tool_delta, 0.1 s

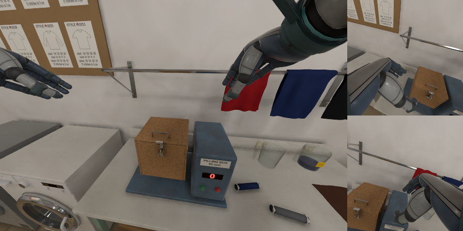R 129 59 272, -29 88 39, 34 -28 90, 55, tips 15 11 122, 21 79 123, 4 83 123, -12 84 120, -28 89 104. L -263 62 265, 64 71 29, 47 -6 -88, 72, tips 15 -4 122, 21 -89 123, 4 -93 123, -12 -92 120, -28 -91 103. Camera 672, 0 44 90, 100 0 0

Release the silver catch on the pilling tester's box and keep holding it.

R517500531492486491488t500505500i500493500m500489500r500489500l500496502 L490482517501503514493t500493500i500504501m500502500r500501500l500500501
